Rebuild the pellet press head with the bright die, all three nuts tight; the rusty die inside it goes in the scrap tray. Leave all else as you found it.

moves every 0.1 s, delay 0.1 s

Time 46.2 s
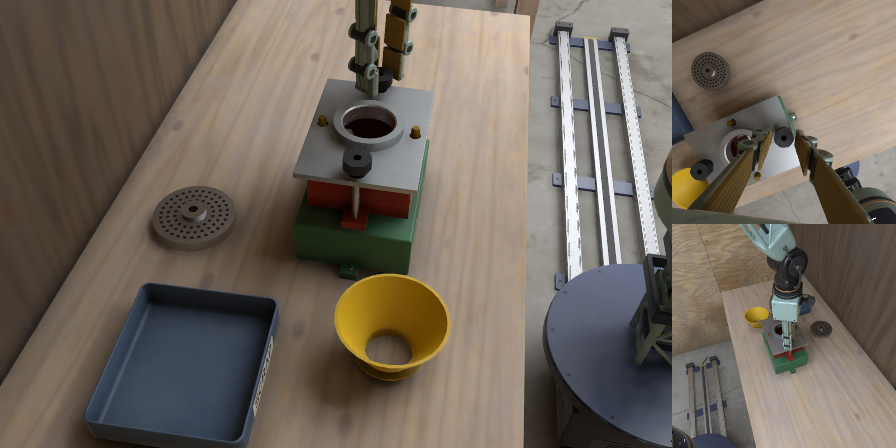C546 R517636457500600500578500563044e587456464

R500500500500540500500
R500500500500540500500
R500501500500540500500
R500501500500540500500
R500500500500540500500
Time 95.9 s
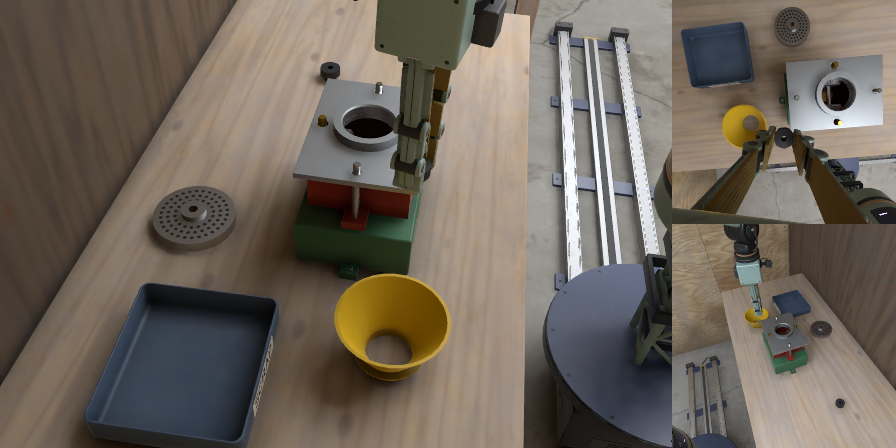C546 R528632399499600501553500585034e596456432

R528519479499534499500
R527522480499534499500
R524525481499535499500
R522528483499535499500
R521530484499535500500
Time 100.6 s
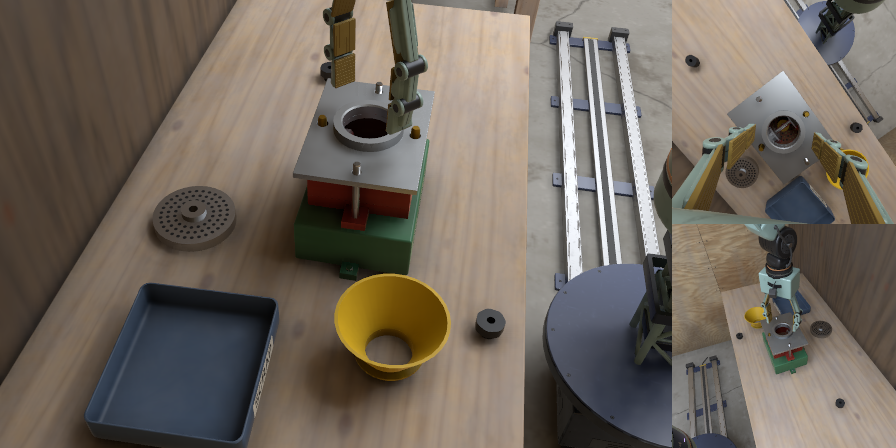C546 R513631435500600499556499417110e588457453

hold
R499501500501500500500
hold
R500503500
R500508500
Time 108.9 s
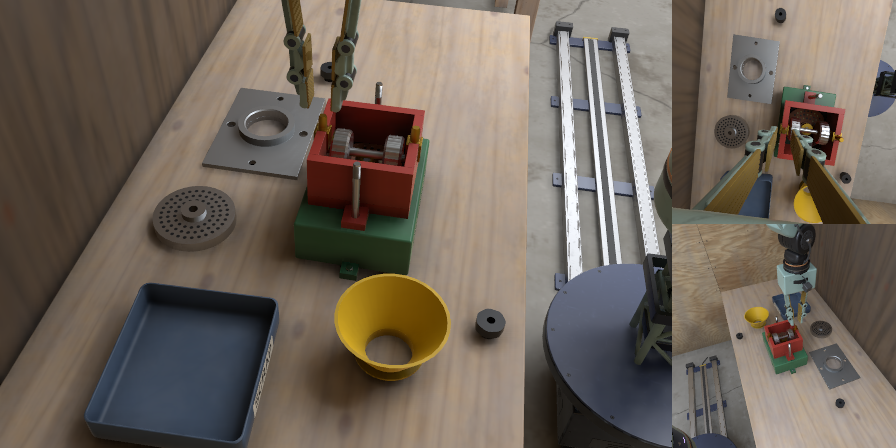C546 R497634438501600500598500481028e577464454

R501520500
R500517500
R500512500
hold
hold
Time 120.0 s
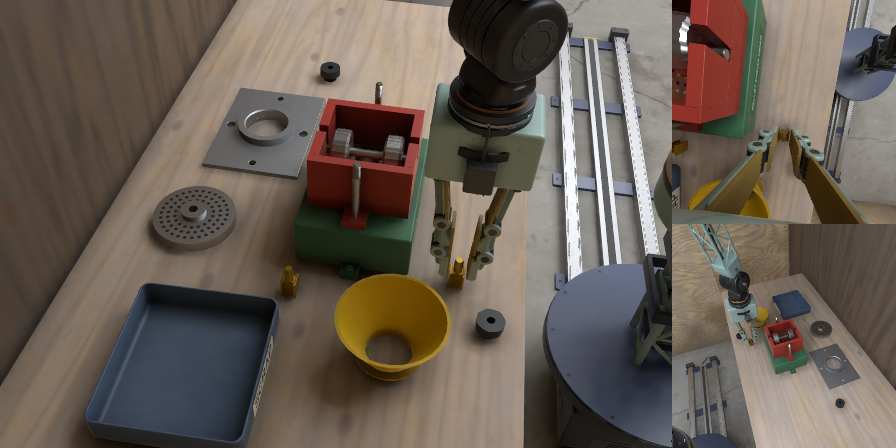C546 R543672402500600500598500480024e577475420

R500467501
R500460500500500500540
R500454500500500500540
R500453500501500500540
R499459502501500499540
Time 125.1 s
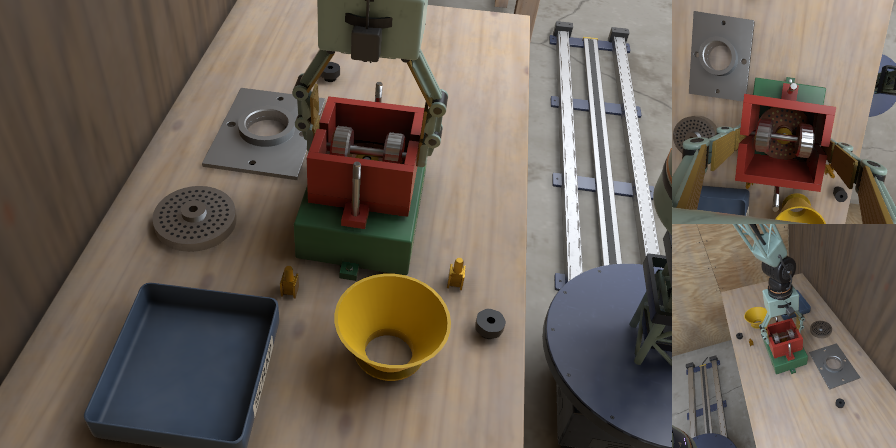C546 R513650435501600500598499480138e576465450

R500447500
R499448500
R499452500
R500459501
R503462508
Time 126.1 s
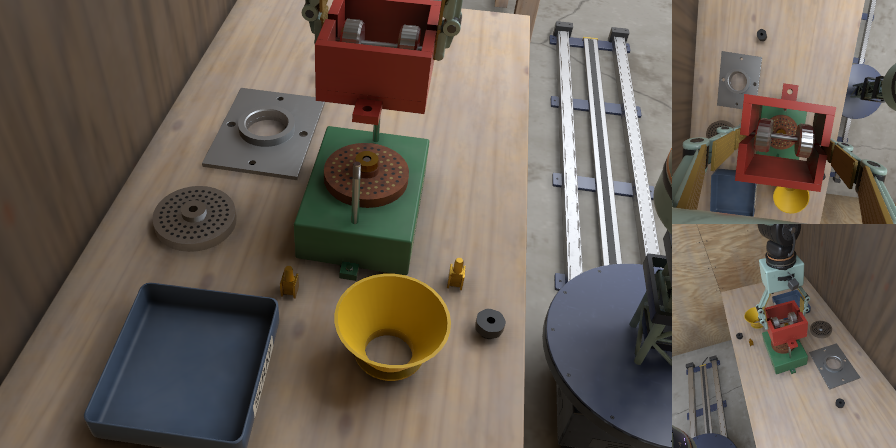C546 R517616451499600499598500481138e602447465

R516497551
R516501551
R516507550
R515512548
R514519545
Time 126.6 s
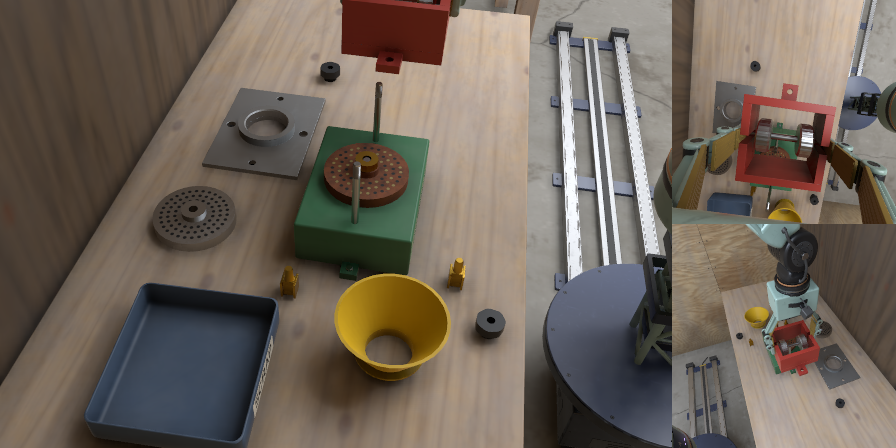C546 R526620479499600498598500481138e603446478

R513525542
R510533534
R509539526
R505544515
R503546506
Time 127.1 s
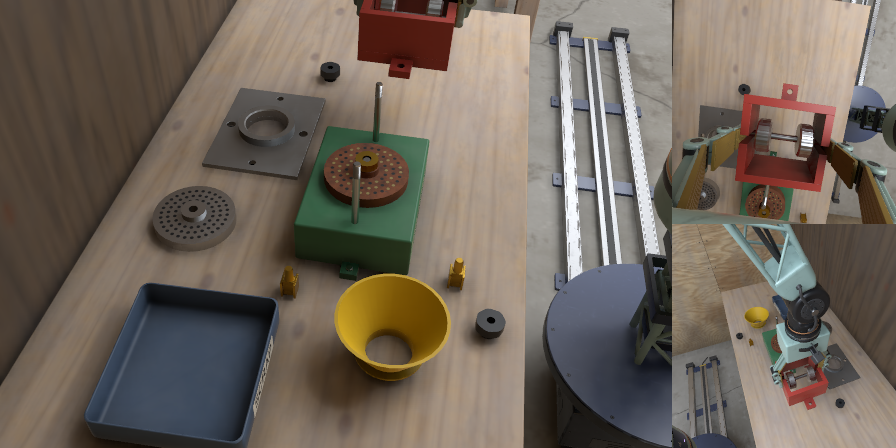C546 R531641498499600499598501480138e589455489

R500546501
R500543499
R500535498
R500525498
R501513499
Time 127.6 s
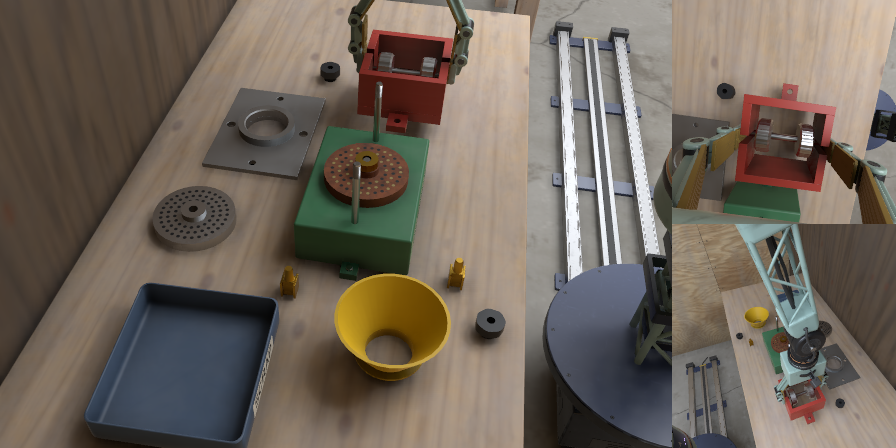C546 R532667499500600500598500480138e569471492

R500505500
R501499500
hold
R500495499
hold
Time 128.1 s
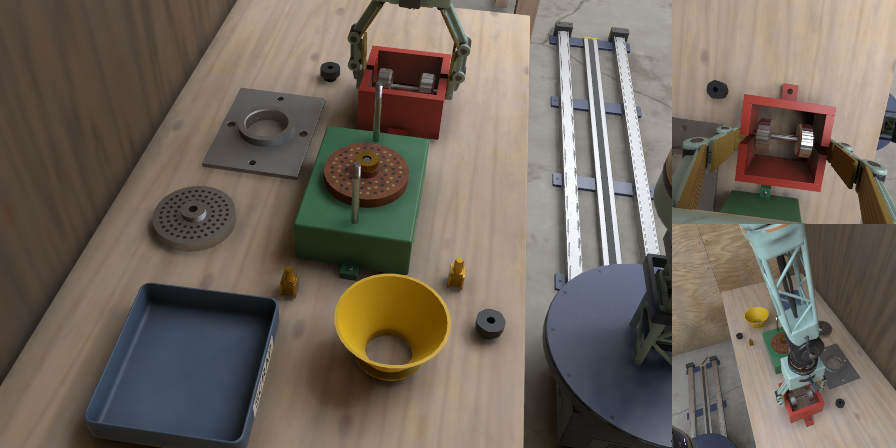C546 R532671499500600500598500480138e566473493

R500501500500500500512
hold
R500501500
hold
hold
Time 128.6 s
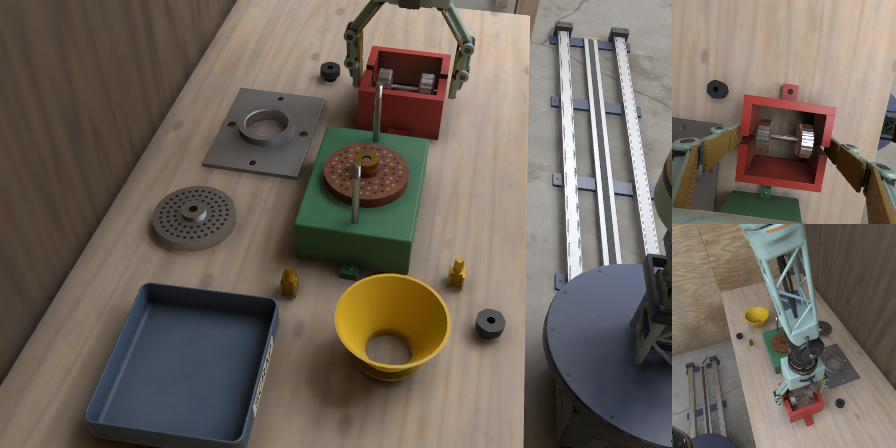C546 R532671499500600500598500480150e566473493

hold
hold
hold
R500490500
R500478500
R501467498500503500500
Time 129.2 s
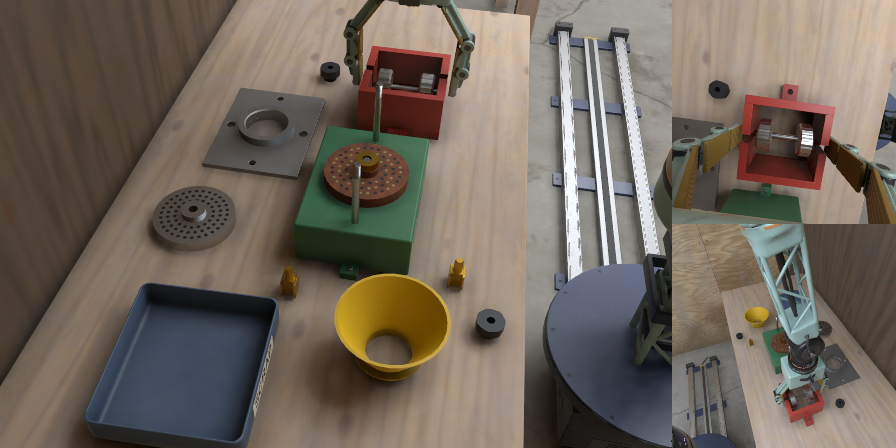C546 R532666499500600500598500480150e570470492

R499463497500508500460
R498463491500519499460
R496465486500530499460
R494469480500535499460
R494472478500536500460
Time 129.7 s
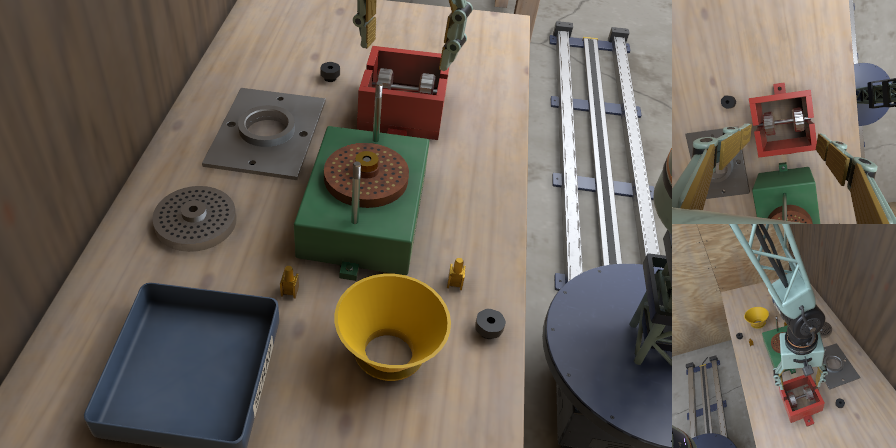C546 R530647493500600501582501442110e585458485

R492476475499535500460
R492478473499534500460
R491480472499535500467
R491482470499535500500
R490485470499534499500
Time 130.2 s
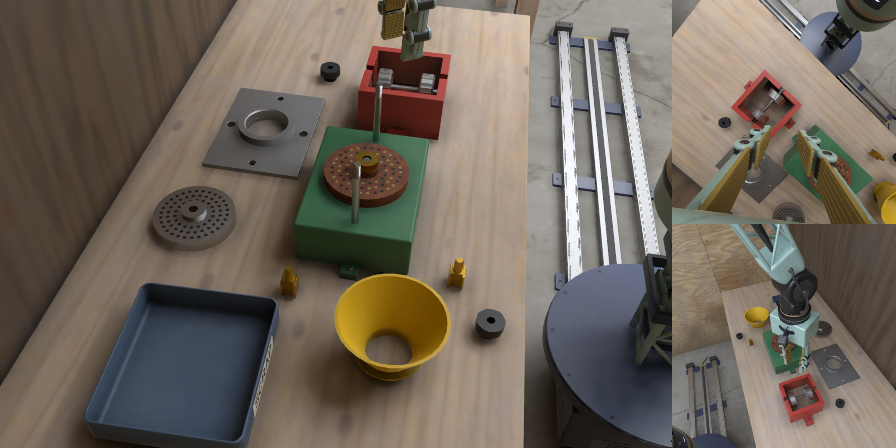C546 R526635478499600501528501404048e592452475

R490486469499534500500
R490488468498534500500
R491491468498534500500
R490494468499534500500
R490495467499534500500
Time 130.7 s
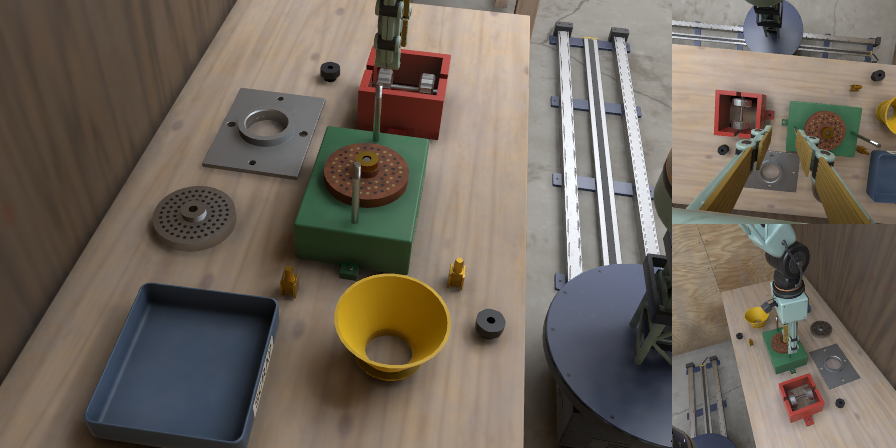C546 R520629461501600501463501407048e593452466

R490498466499535501500
R489503467498535501500
R490507467498534501500
R490513470499534501500
R491519472499535501500
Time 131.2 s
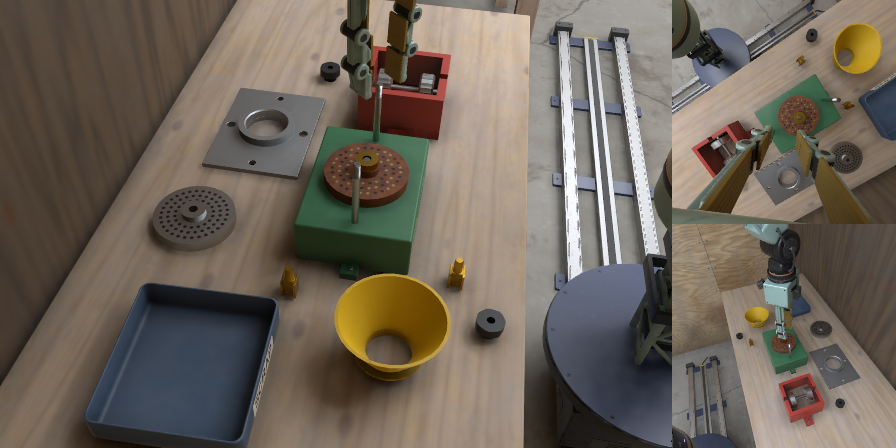C546 R515631443500600501414501449048e589456456

R493527477498536501500
R495531484498533501500
R497528491499522501500
R499521497499511501500
R500511500499504501500
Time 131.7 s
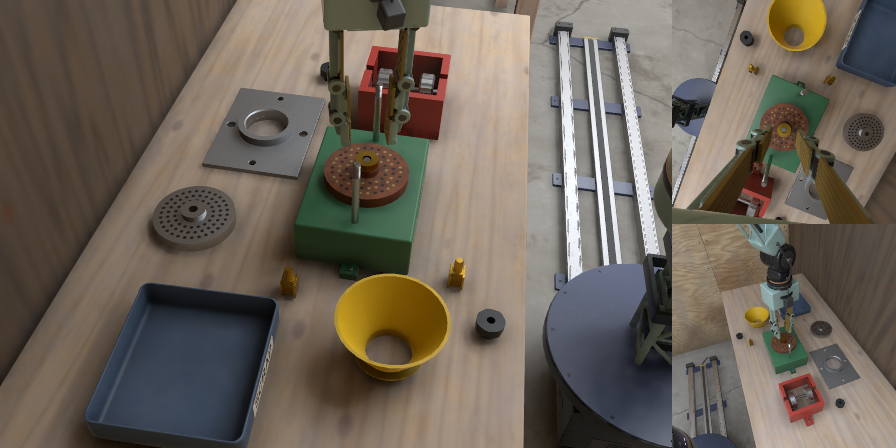C546 R513645435500600501400501496048e578464450

R500503500
hold
hold
R500505500
R500511500
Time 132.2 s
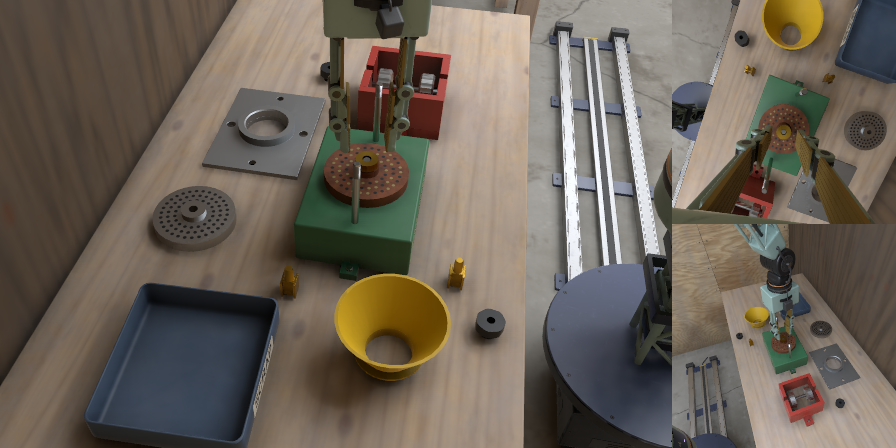C546 R513647435500600500400500497048e577464450

R500516500
R500517500
R500514500
R500509500
hold
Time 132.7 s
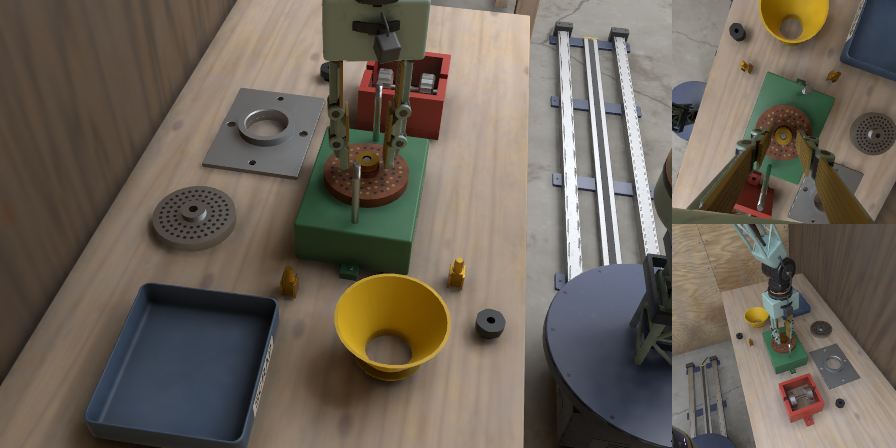C546 R513654435500600500400500497048e572469449

hold
hold
R500500500500500500460
R500500500500500500460
R500500500500500500460
R500500500500500500460
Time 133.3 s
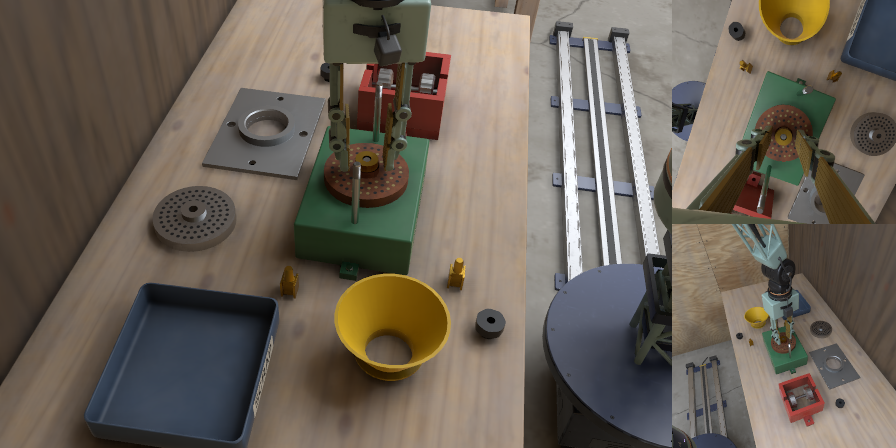C546 R513654435500600500400500497038e572469449

R500500500500500500469
hold
hold
hold
R500500500500483500500
R500500500500467500500
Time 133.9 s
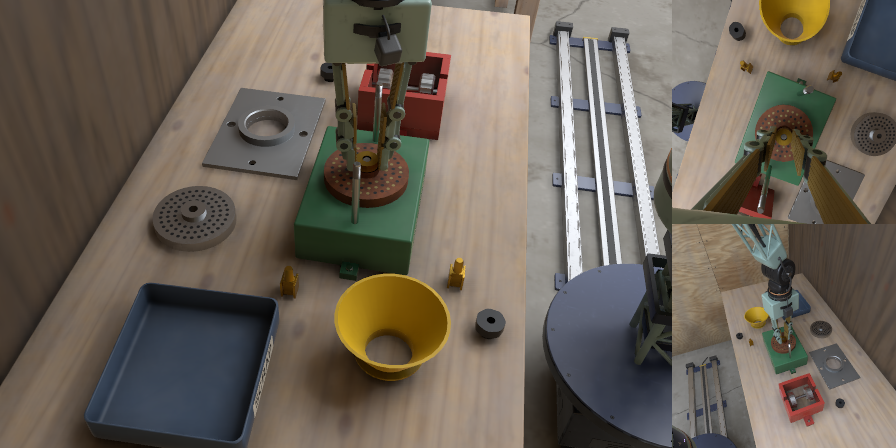C546 R513654435500600500400500494030e572469449

R499500500500461500500
R499500500500460500500
R499500500500460500500
R499500500500461500500
R499500500500461500500
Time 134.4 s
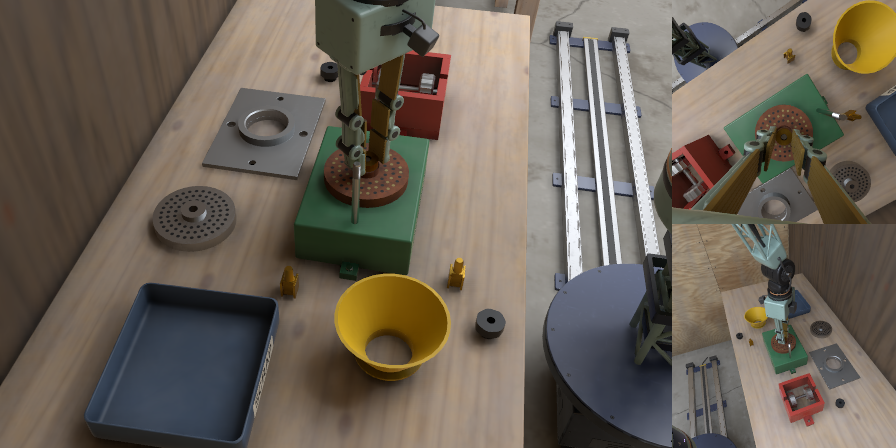C546 R513654435500600500432500427030e572469449

R499499500500461500500
R499499500500461500500
R499499500500461500500
R499499500500461500500
R499499500500461500500
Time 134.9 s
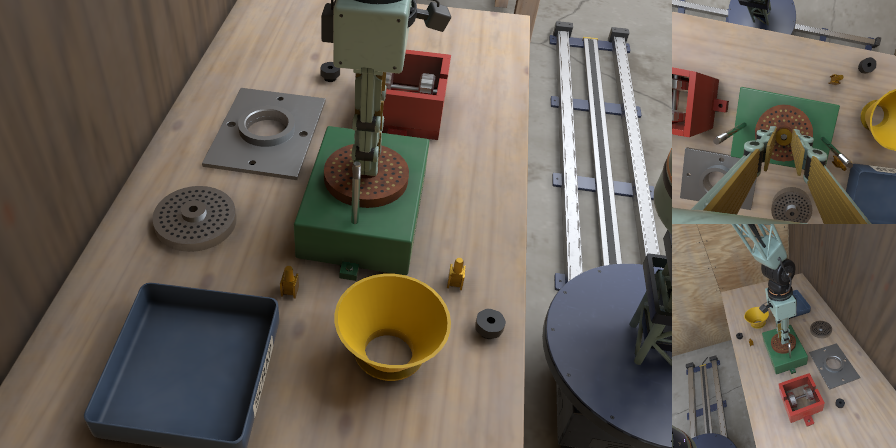C546 R513654435500600500500500400030e572469449

R499499500500461500500
R499499500500461500500
R499499500500461500500
R499499500500460500500
R499499500500460500500
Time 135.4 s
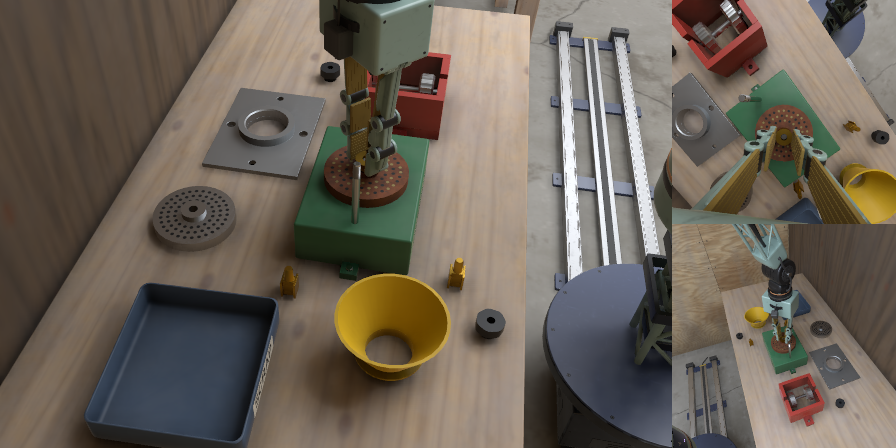C546 R513654435500600500568500427030e572469449

R499498500500461500500
R499498500500461500500
R499498500500461500500
R499498500500461500500
R500498500500461500500
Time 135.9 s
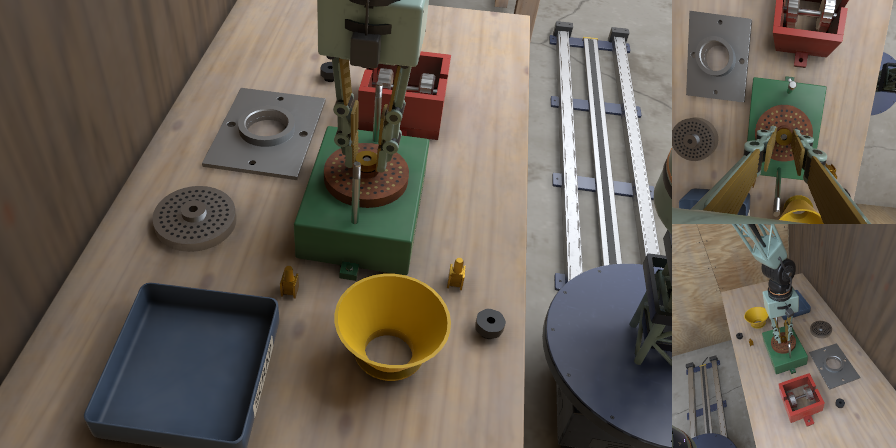C546 R513654435500600500600500493030e572469449

R500498500500460500500
R500498500500460500500
R500498500500461500500
R500498500500461500500
R500498500500461500500
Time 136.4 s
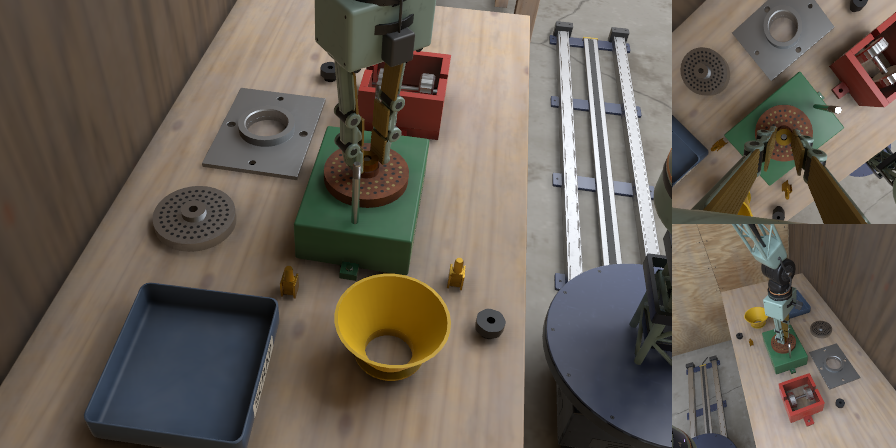C546 R513654435500600500577500563030e573469449

R500497500500461500500
R500497500500461500500
R500497500500460500500
R500497500500462500500
R500497500500474500500
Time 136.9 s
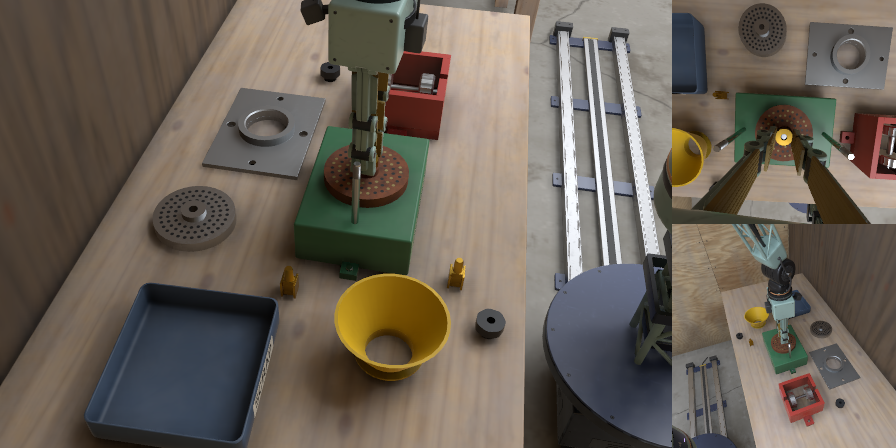C546 R513654435500600500513500599030e573468449

hold
hold
hold
R500497500500500500511
hold
hold
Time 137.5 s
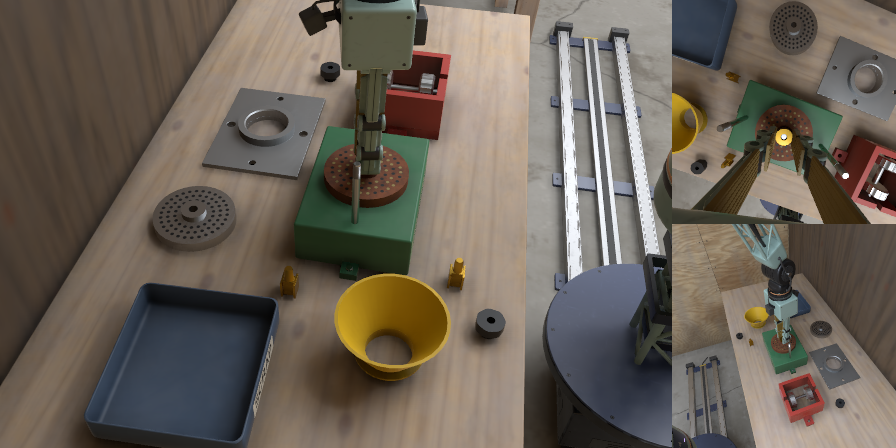C546 R513654435500600500497500600032e573468449

hold
hold
R500501500
R500501500500506500500
R500501500500522500500
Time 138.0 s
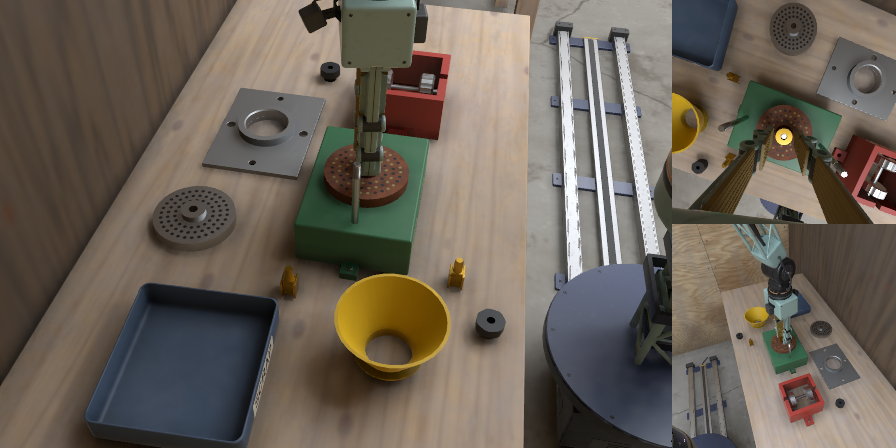C546 R513653435500600500501500600041e573468449

R500500500500535500500
R500500500500539500500
R500500500500539500500
R500500500500539500500
R500500500500539500500
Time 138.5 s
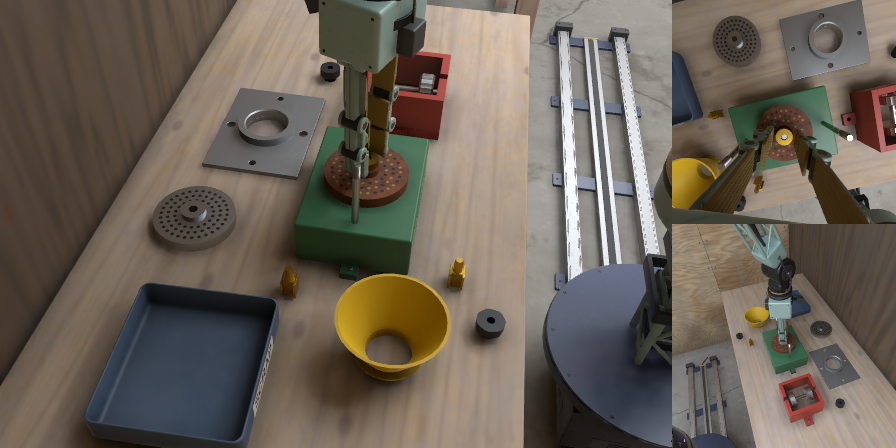C546 R513654435500600500566500575041e573468449

R500500500500539500500
R500500500500540500500
R500500500500539500500
R500501500500539500500
R500501500500539500500
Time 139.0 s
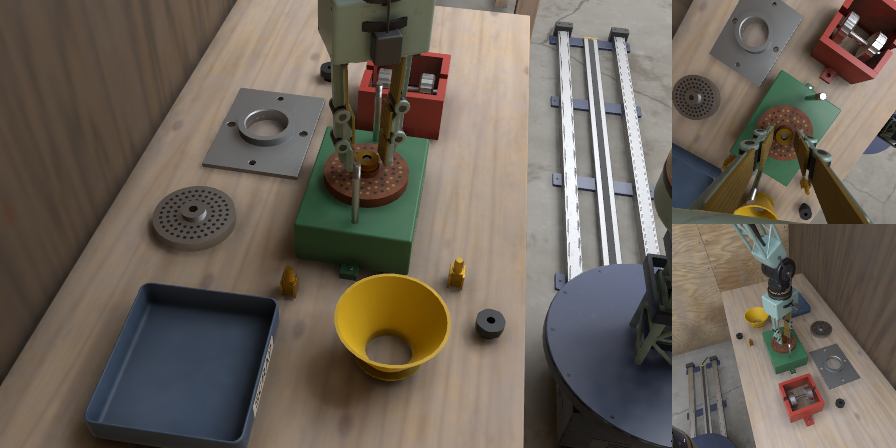C546 R513654435500600500600500510041e573468449

R500500500500539500500
R500500500500539500500
R500500500500539500500
R500500500500539500500
R500500500500539500500
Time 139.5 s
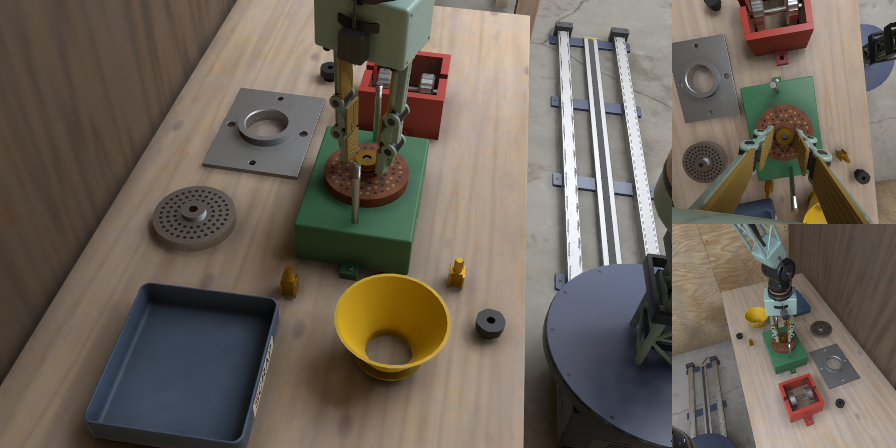C546 R513654435500600500579500439041e573468449

R500500500500539500500
R500500500500539500500
R500500500500539500500
R500500500500540500500
R500500500500540500500
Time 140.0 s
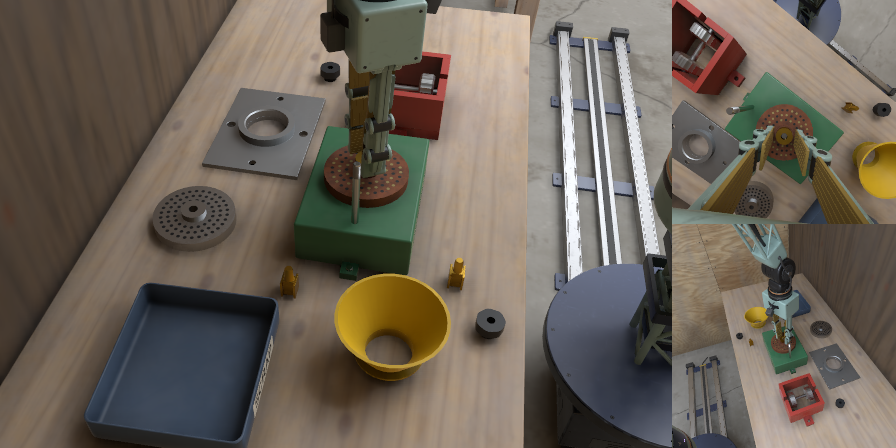C546 R513654435500600500515500401041e573468449

R500501500500539500500
R500501500500539500500
R500500500500539500500
R501500500500539500500
R500500500500539500500
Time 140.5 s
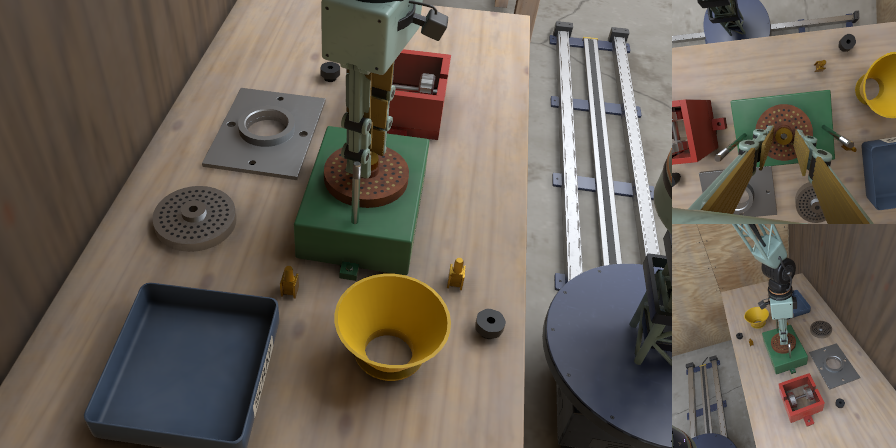C546 R513654435500600500444500417041e573469449

R500500500500539500500
R500500500500539500500
R500500500500539500500
R500500500500539500500
R500500500500539500500
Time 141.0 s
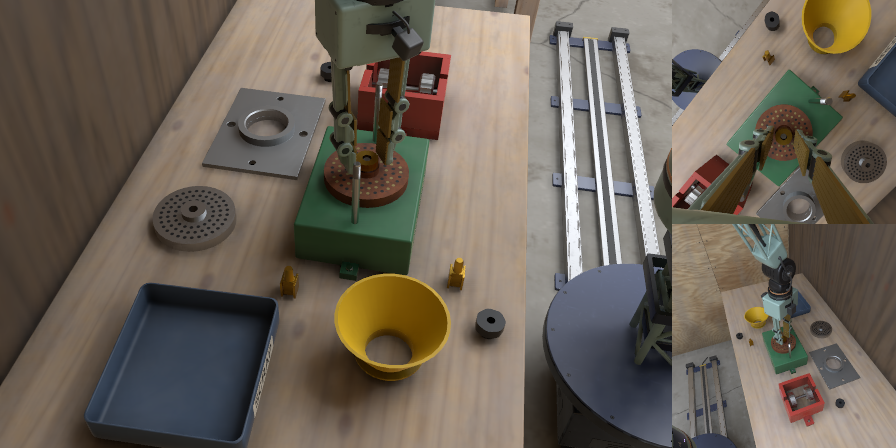C546 R513654435500600500402500478041e572469449

R500501500500539500500
R500501500500540500500
R500500500500539500500
R500500500500539500500
R500500500500539501500
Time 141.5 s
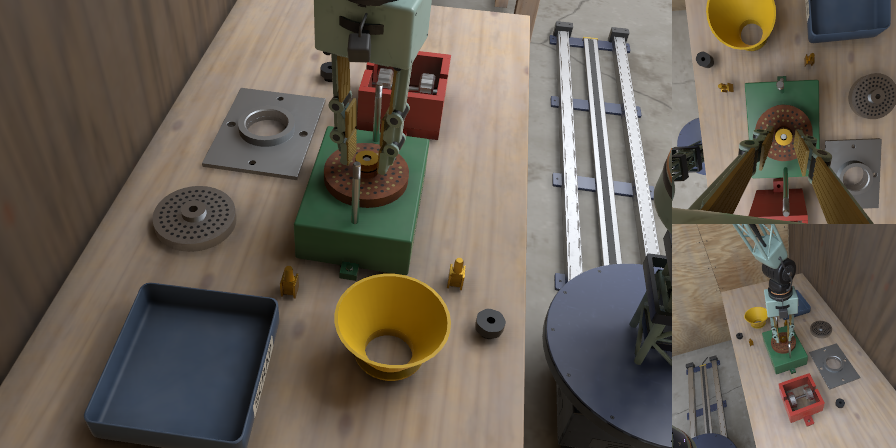C546 R513654435500600500414500551041e572469449

R500500500500539500500
R500500500500539500500
R500501500500533500460
R501500500500517500500
R500499500500504500500
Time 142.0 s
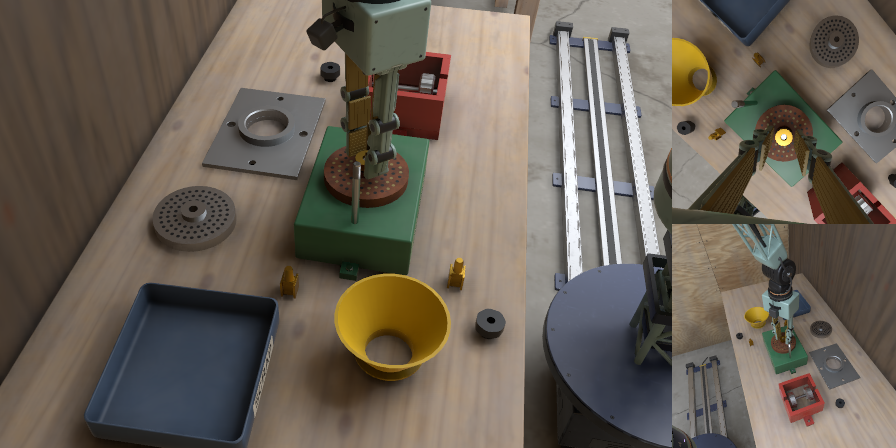C546 R513654435500600500458500591041e572469449

hold
hold
hold
R500500500500494500500
R500500500500478500500
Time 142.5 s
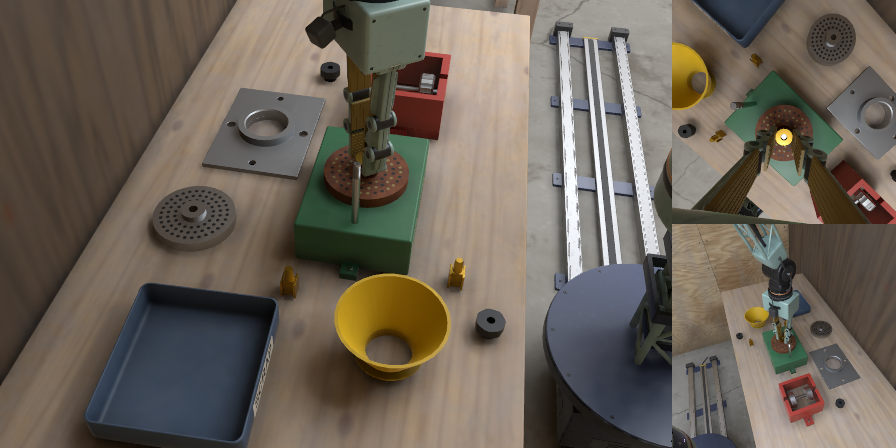C546 R513654435500600500455500589031e572469449

R500500500500465500500
R500500500500462500500
R500500500500461500500
R500500500500460500500
R500500500500461500500
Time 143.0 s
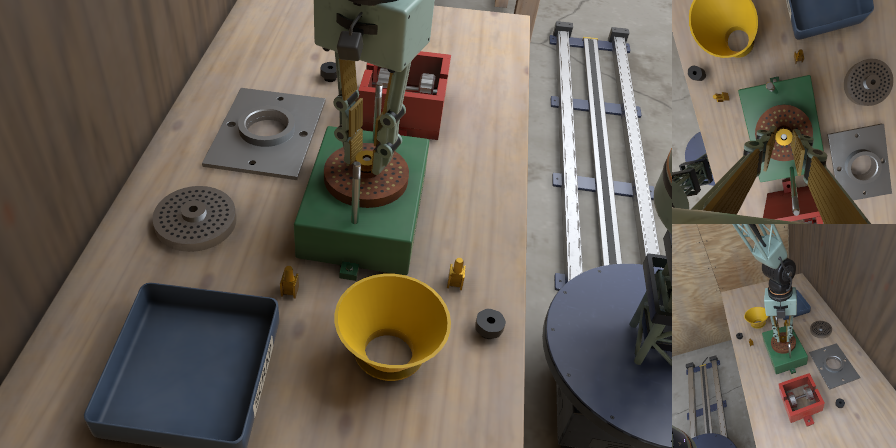C546 R513654435500600500407500538031e572469449

R500499500500461500500
R500499500500461500500
R500499500500461500500
R500499500500461500500
R500499500500461500500
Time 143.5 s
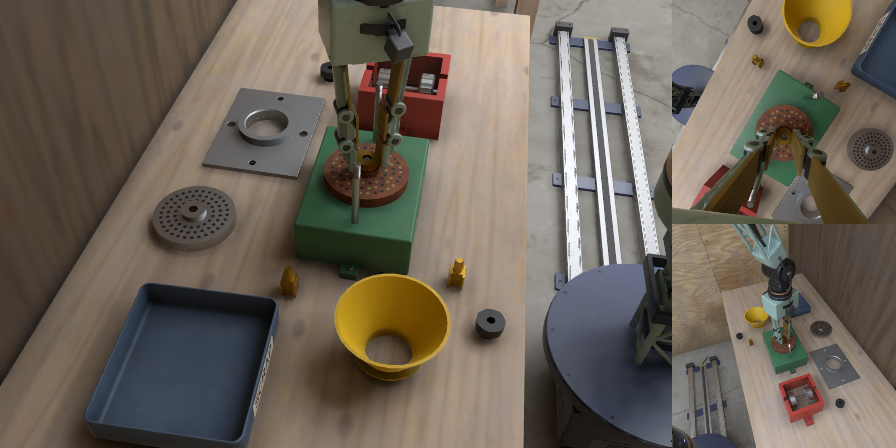C546 R513654435500600500407500464031e573469449

R500499500500461500500
R499499500500461500500
R499499500500461500500
R499499500500461500500
R499499500500460500500
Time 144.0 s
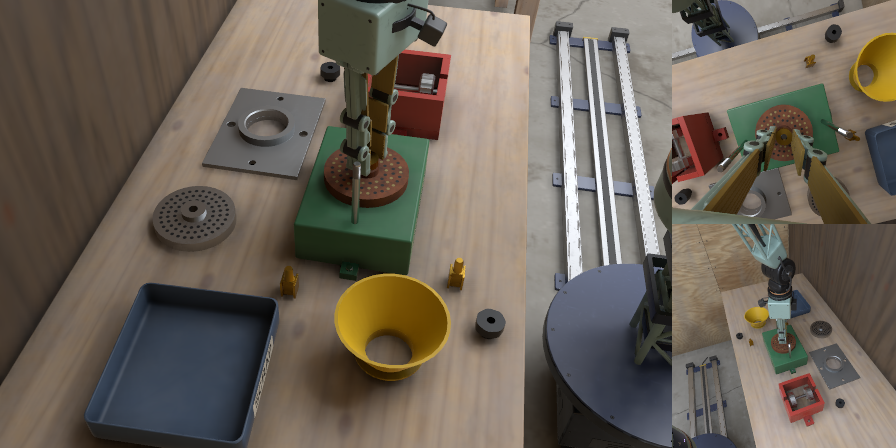C546 R513654435500600500456500410031e573469449

R499499500500461500500
R499499500500461500500
R499499500500461500500
R499499500500461500500
R499498500500461500500
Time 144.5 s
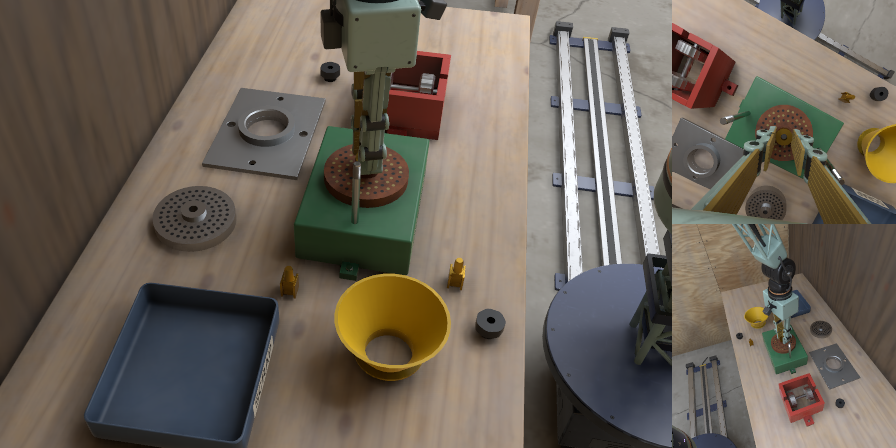C546 R513654435500600500529500404031e573469449

R499498500500460500500
R500498500500461500500
R500498500499461500500
R500498500499461500500
R499498500500461500500
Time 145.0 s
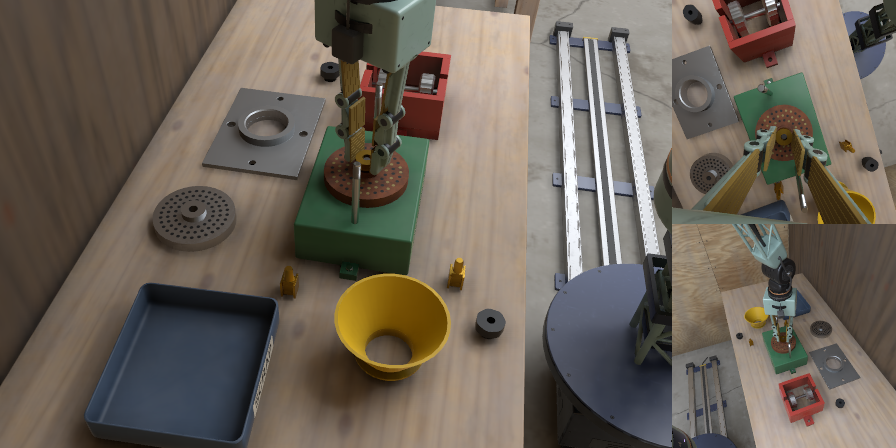C546 R513654435500600500587500450031e573468449

R499498500501460500500
R500498500500460500500
R500498500499461500500
R500498500499461500500
R500498500501460500500
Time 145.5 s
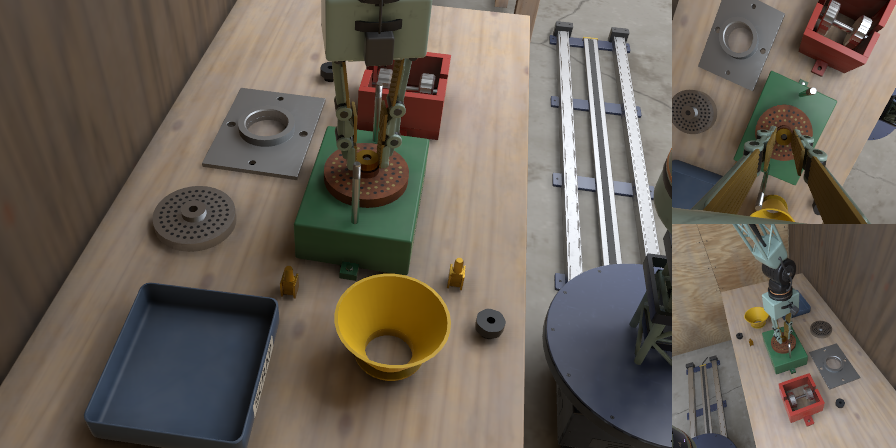C546 R513654435500600499597500523031e573468450

R500498500501460500500
R500498500500461500500
R500497500499461500500
R500497500500461500500
R500497500500461500500
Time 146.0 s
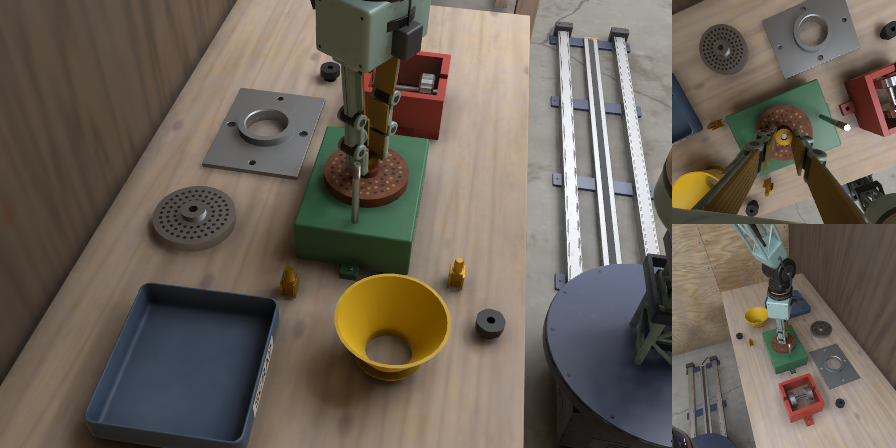C546 R513654435500600500555500584030e573468449

R500497500500461500500
R500497500500461500500
R500497500500467500500
R500497500500482500500
hold
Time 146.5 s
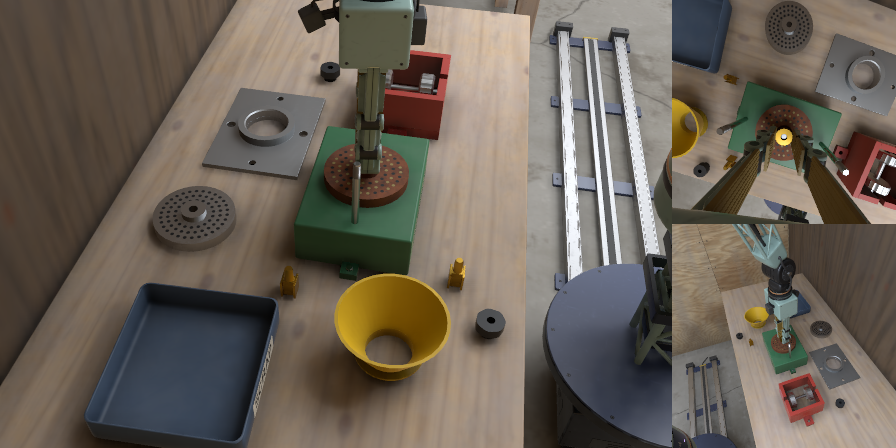C546 R513654435500600500497500600030e573468449

hold
R500497500500500500510
hold
hold
R500498500
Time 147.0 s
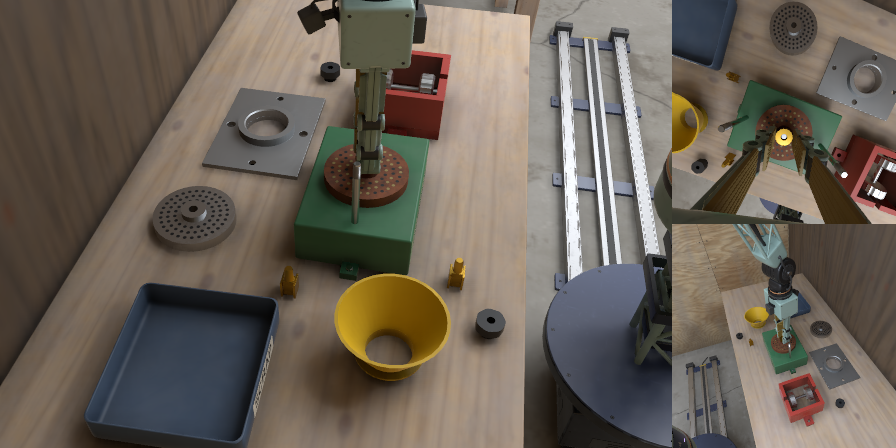C546 R513653435500600500497500600041e573468449

R500501500500501500500
R500501500500514500500
R501500500500530500500
R500500500500538500500
R500501500500539500500
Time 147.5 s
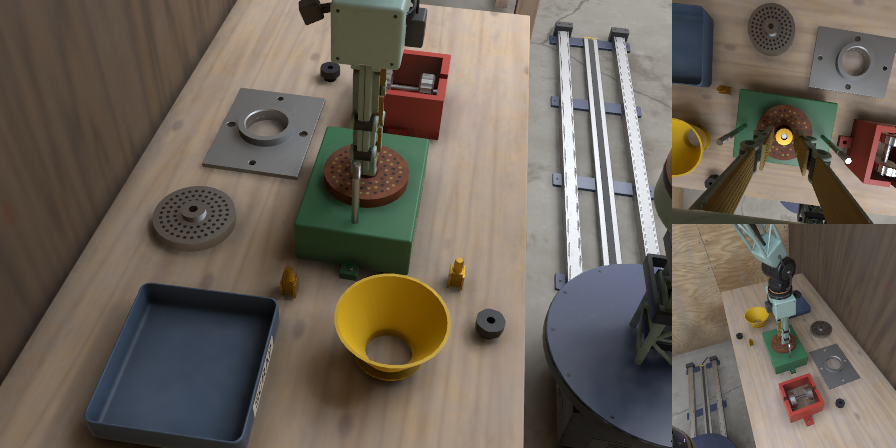C546 R513653435500600500534500594041e573468449

R500501500500539500500
R500500500500539500500
R500500500500539500500
R500500500500539500500
R500500500500539500500
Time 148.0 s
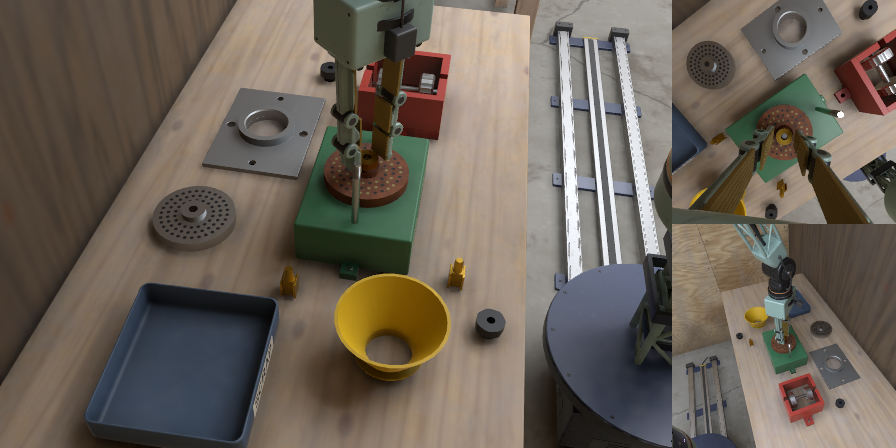C546 R513653435500600500589500546041e573468449

R500500500500539500500
R500500500500539500500
R500500500500539500500
R500500500500540500500
R500500500500539500500
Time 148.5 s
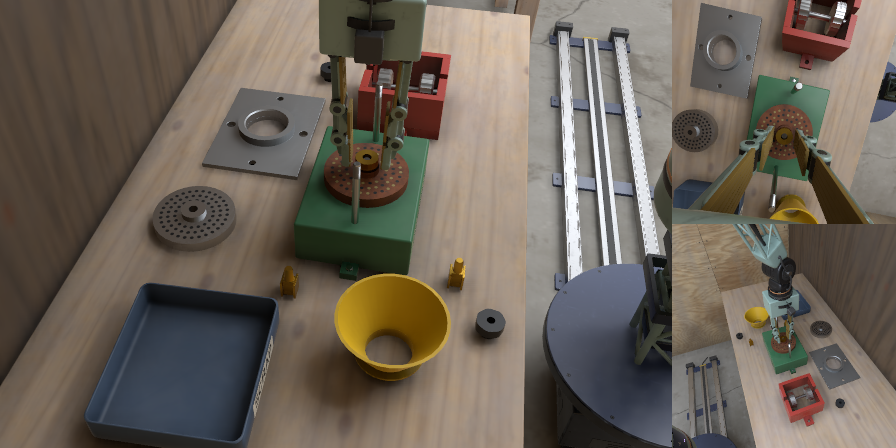C546 R513653435500600500596500472041e573468449

R500500500500539500500
R500500500500539500500
R500501500500539500500
R500501500500539500500
R500500500500539500500
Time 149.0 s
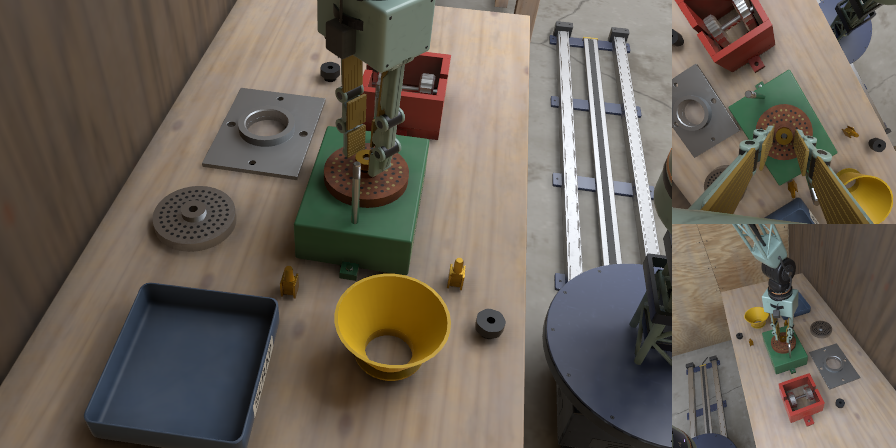C546 R513654435500600500551500414041e573468449

R500500500500539500500
R500500500500539500500
R500500500500540500500
R500500500500540500500
R500500500500539500500
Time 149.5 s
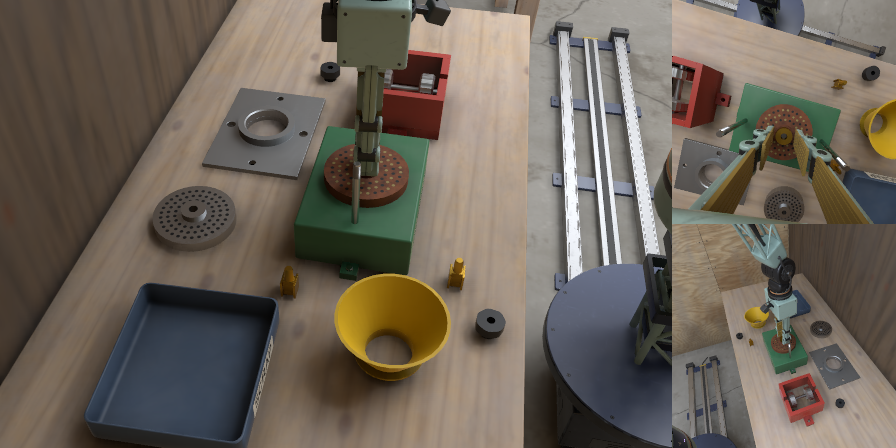C546 R513654435500600500478500402041e573468449

R500500500500539500500
R500500500500539500500
R500500500500539500500
R500500500500539500500
R500500500500539500500
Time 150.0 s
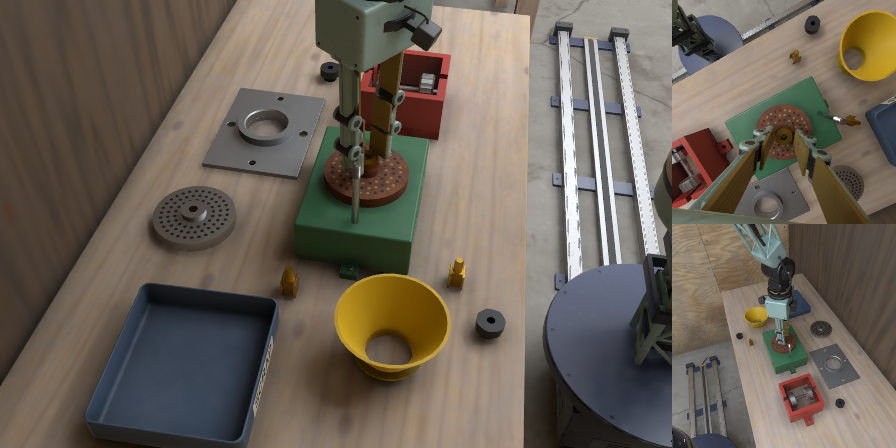C546 R513654435500600500417500444041e573468449

R500501500500539500500
R500501500500539500500
R500500500500540500500
R500500500500539500500
R500500500500539500500
